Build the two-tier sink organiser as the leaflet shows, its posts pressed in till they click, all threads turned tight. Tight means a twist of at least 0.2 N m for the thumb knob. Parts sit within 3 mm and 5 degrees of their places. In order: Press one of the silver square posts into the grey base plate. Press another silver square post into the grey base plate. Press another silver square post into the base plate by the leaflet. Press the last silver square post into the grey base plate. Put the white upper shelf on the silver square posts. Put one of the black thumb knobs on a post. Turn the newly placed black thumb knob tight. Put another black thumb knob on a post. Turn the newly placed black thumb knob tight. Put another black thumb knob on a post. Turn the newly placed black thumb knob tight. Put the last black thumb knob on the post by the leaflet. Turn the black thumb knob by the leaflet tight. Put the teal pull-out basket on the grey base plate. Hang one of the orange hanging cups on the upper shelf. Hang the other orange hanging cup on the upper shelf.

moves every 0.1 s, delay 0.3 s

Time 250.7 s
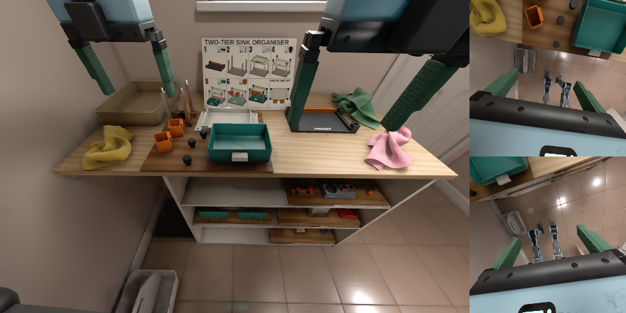C545 R533530293501600500600499490110e600498265 L454533324500600500600500491110e395502281 E504545

hold
R500498500e499502503 L500498500
R500493499e499506509 L500493499e500505506
R500488499e497506512 L500487499e501506509
R500482500e496502511 L499482500e502501508
R500477500e494497510 L500477500e504495507
R500472499501500500500e493492508 L500472500501500500500e506490506
R500475500e495488505 L501475500e505487503
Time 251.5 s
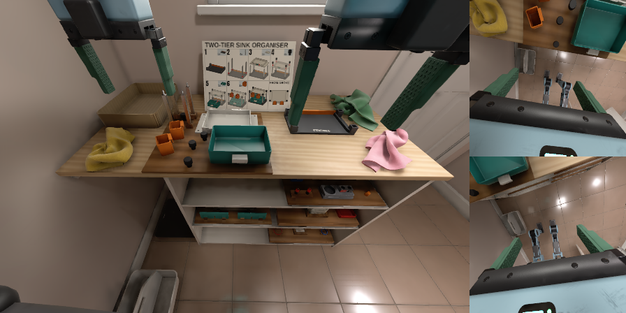C546 R533529294501600500600499490110e599505270 L454532325500600500600500491110e396507284 E504545

R500479500e497485501 L500479500e503485501
R500480500e498482499 L500480500e502483499
R500480500e498480497 L500479499e502481498
R500480500e499480497 L500480499e502481498
R500479499e499479497 L500480500e502480498
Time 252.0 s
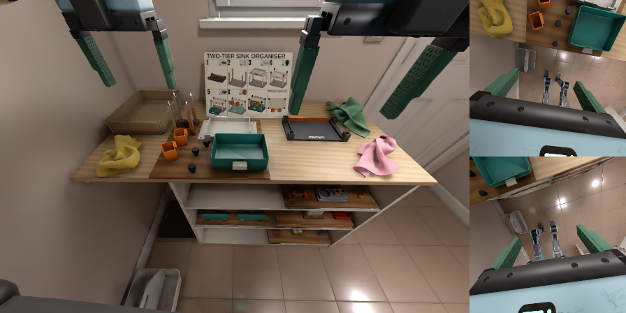C545 R534528297501600501600500490110e597509275 L454531328500600501600500491110e398511289 E504545

R500478500e499478497 L500478500e502478497
R500479500e499478496 L500478500e502477497
R500478500e498478496 L500478500e502478497
R499479500e498478496 L500479500e502479497
R499480500e499479496 L500479500e501479496
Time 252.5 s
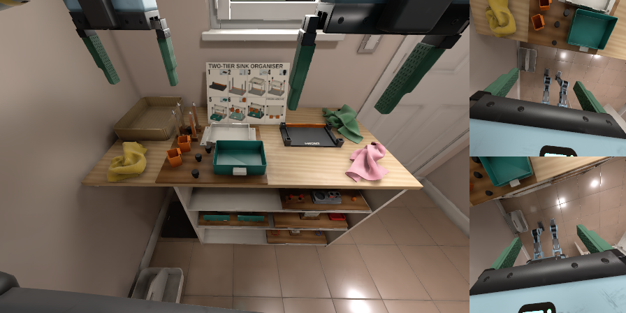C545 R534528301501600501600500490110e597510277 L455531331500600501600500491110e399512291 E504545

R500479500e499478495 L500479500e502478496
R500478500e499478494 L500479500e502478495
R500483500e499481495 L500484501e502481496
R500490501e500485495 L500490502e502484496
R500496503499500500500e500492497 L501497502499500500500e501491498
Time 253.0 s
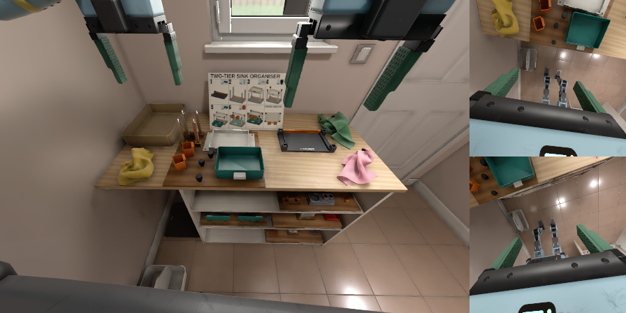C545 R534530306501600501600500490110e597511280 L455533337500600501600500491110e401514295 E504545

R501502502 L500503501e501501501
Le500500500
hold
L500496499
hold
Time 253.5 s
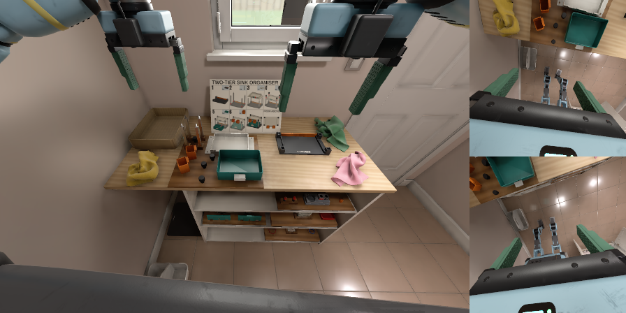C545 R535536311501600499600499490110e597515283 L455539342500600499600500491110e402517298 E504545

B502499497
B508495489
B516490478
B525484466
B533479454
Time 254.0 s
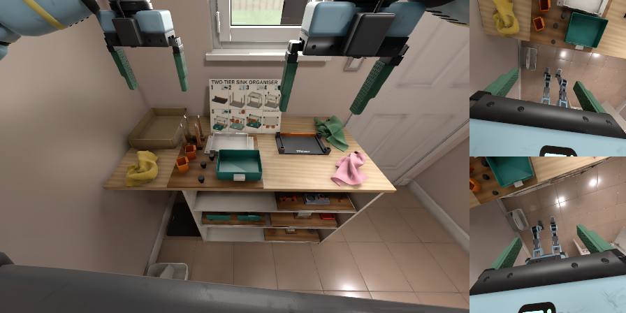C545 R535535311501600500600499490110e598515284 L456538342500600500600500491110e403517299 E505545

B539475445
B544471437
B549467431
B552464425
B554463423
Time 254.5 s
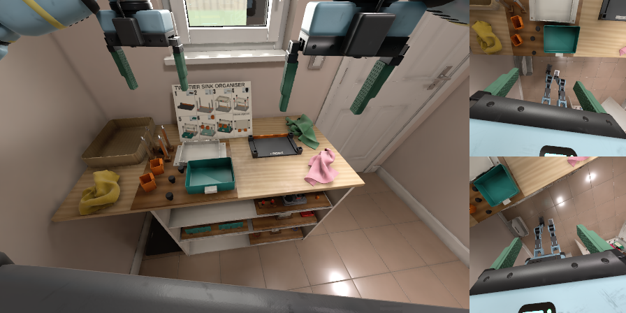C546 R535535311501600500600499490110e597515283 L456538342500600500600500491110e403516298 E504545

B554463422
B554463422
B552464425
B548467432
B543471438
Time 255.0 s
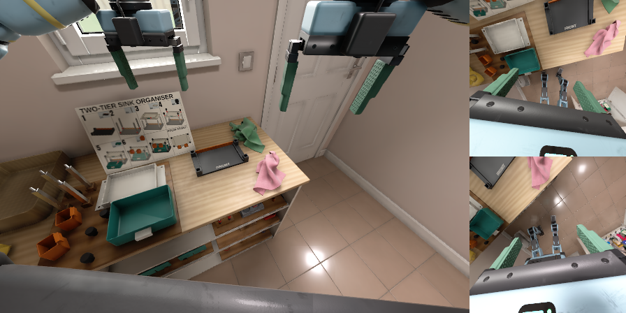C546 R535535311501600500600499490110e597514283 L456538342500600499600500491110e403516298 E504545

B538475446
B532479454
B525484465
B516490477
B508495489
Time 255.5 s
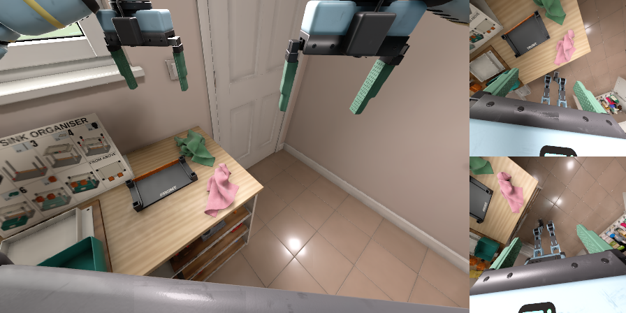C546 R535535311500600500600500490110e597514283 L455538342499600499600500491110e402516298 E504545

hold
hold
hold
hold
hold
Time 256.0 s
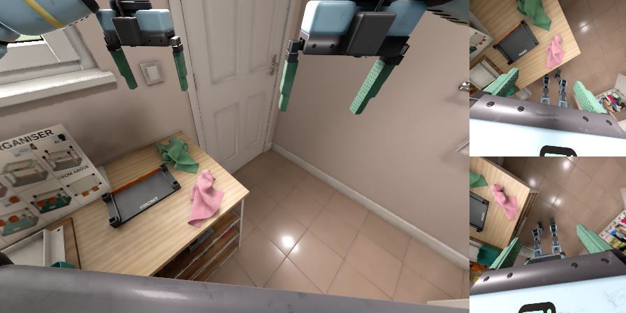C545 R535535311501600500600499490110e597515283 L455538342500600500600500491110e402516298 E504545

hold
hold
hold
E510499
E533498
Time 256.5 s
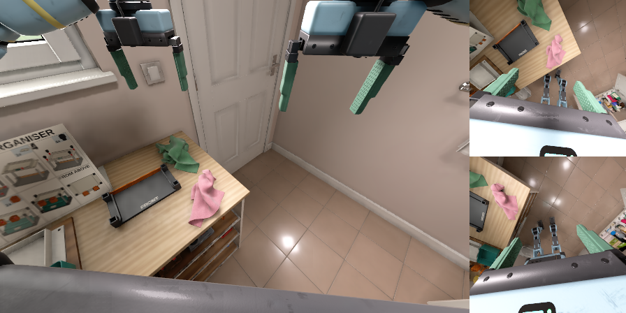C545 R535535311501600500600499490110e597515283 L455538342500600500600500491110e402516298 E504545

E566497
E599496
E625494
E642493
E648493
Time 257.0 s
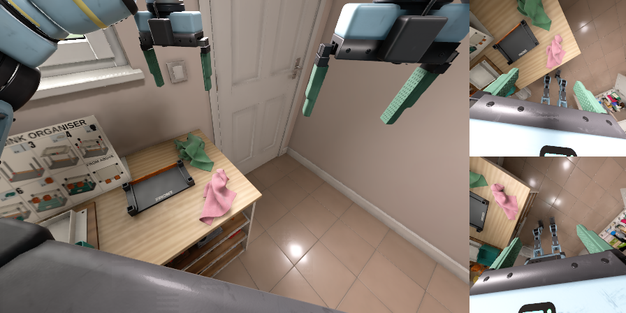C545 R552535300501600500595499468110e606515259 L482538348500600500595500469110e420517318 E517544

E641493
E622494
E593495
E557497
hold
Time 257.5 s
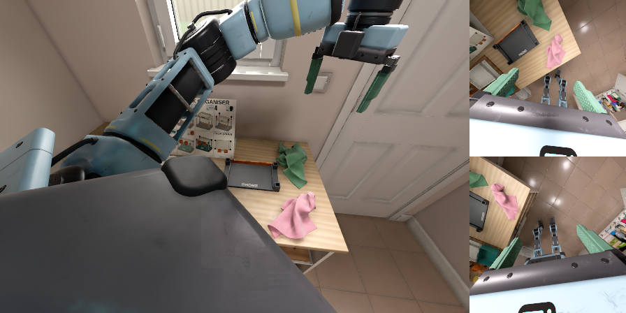C543 R586536244500600499548499412110e597515177 L567539327500600500548500412110e501517346 E560542

hold
hold
hold
hold
hold
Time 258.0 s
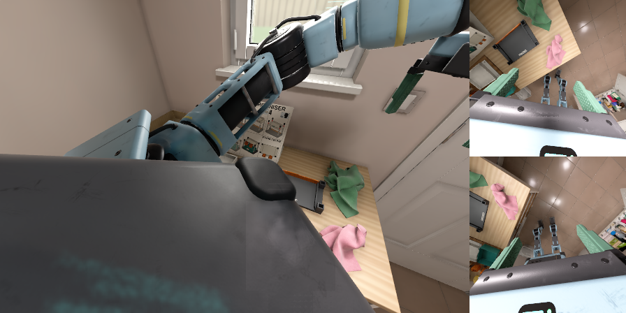C542 R587536226500600499529499404110e585516158 L585539311500600500530500405110e524518343 E572542

R499500478e493493475 L484507513500492500496e480497516
R498500456e484487450 L468514526500484500492e459493530
R496499446e477485440 L459516531500482499500e449490531
R496500445e474489442 L458518530500482500496e448494526
R497498447e471492446 L461515530499481500500e452502523
R498501447500500500500e475503452 L462518531499481501495e458513521
R498500447e479514456 L462518531500482501500e458519520
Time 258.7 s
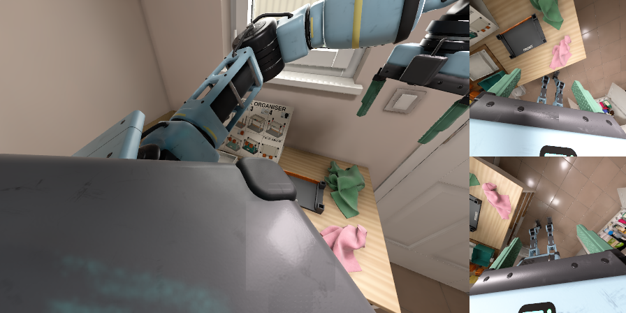C542 R586536208500600499529499404110e576510135 L572545322500600501550501413098e504514356 E572542

R498499451500500500500e481516463 L462516530500482500496e458520517
R498500469 L460518531500481500500e456524515
R499499490 L461517531500482500496e456523511
L462517532500482501500
L462517532500481501496
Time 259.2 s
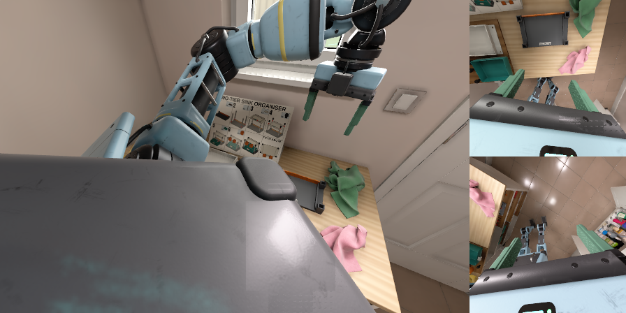C542 R584536181500600501529501404110e564515114 L551554338500600500577500436089e480525367 E572542

L461517531500481501500
L461517530500482500496
L461517530500482500500
L462517530500482501496
L466515527501484501500
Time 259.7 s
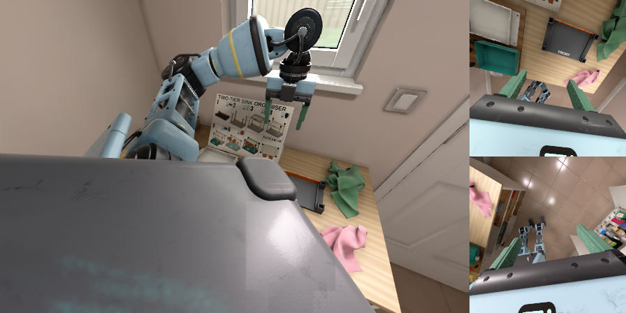C542 R584536180500600500529500404110e564515114 L530563355500600500594500466077e458539369 E572542

L471513523501486500500
Re500500500 L471513523500486500496e473513490
L467515526500484500500e470510488
L462517529500482501496e467508485
Re498498499 L461517530500482500500e468502483
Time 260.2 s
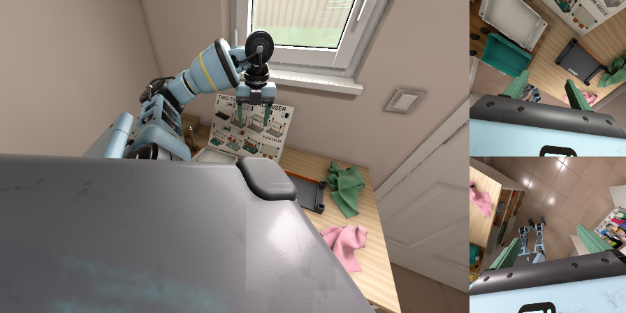C542 R584536180500600500529500404110e565515114 L512572370500600500600500496069e441551365 E572542

L462517531500482500496e468494482
Re502503501 L462517530500482501500e471488482
L462516531501482500495e475483483
L462518530501482500500e479483484
L461516531501481500496
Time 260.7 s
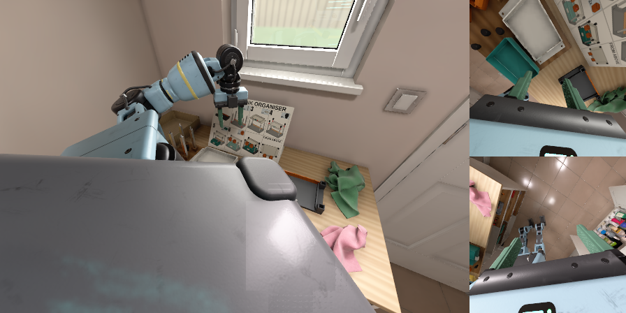C542 R584536180500600500529500404110e564515114 L492581386500600499596500529061e424550356 E572542

L460517531501481500500
L461517531500482500496
L461518530500482500500e495503496
L462518530500481500496e498504498
L462517531501481500500e501503501
